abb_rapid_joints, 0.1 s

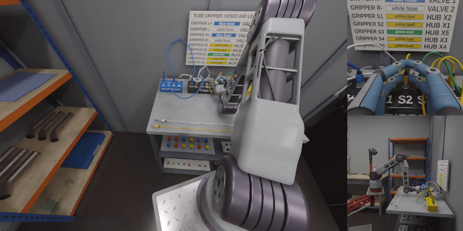R joints 35 52 123 -14 -90 89, 866 -338 91, 93 -36 9, -36 -93 5, 0, tips 18 -2 146, 18 7 145, -18 12 145, -18 -10 145. Torso joints 411. Camera 286 166 501, 64 -20 -74, -30 -95 0
MoveAbsJ [35.3,51.9,123.2,-14.2,-90.1,88.6], vmax, fine, tool0;
g_MoveTo 0.0;
Set_thumb [18.1,-2.2,145.7];
Set_index [18.4,6.8,145.5];
Set_middle [-18.4,11.9,144.5];
Set_ring [-18.4,-10.1,144.7];
Set_torso [410.5];

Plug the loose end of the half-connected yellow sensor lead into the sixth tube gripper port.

MoveAbsJ [35.3,51.6,123.4,-14.2,-89.2,88.7], vmax, fine, tool0;
Set_thumb [18.2,26.1,126.5];
Set_index [18.4,-32.6,115.8];
Set_middle [-18.4,-26.7,119.1];
Set_ring [-18.4,28.1,118.2];
